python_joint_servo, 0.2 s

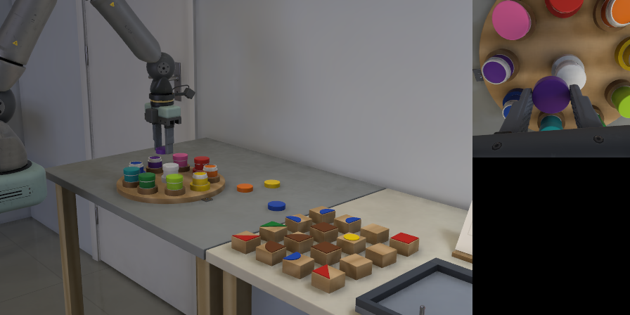R joints 13 23 -7 120 4 37 -23, 447 -141 105, 0 0 -100, 0 -100 0, 43. Torso joints 526. Camera -478 -1511 522, 63 73 -26, 75 -66 0
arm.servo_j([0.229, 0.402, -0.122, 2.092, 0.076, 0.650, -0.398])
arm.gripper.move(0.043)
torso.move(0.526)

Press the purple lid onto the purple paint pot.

arm.servo_j([0.125, 0.401, -0.107, 2.093, 0.071, 0.649, -0.277])
arm.gripper.move(0.032)
